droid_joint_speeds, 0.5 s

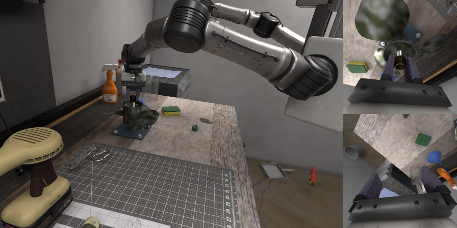R joints 115 -1 -102 49 -63 98 -131, 613 22 379, 0 0 -100, 0 100 0, 94. L joints -60 129 38 80 115 -68 -20, 571 464 159, 0 0 -100, 57 82 0, 26. Torso joints 380. Camera -118 933 438, 64 -66 -38, -69 -72 9

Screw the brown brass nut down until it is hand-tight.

[0.00, 0.00, 0.00, 0.00, 0.00, 0.00, 0.00, 0.00, 0.02, 0.00, -0.02, 0.02, 0.00, 0.02, -2.01, 0.78, -0.001]
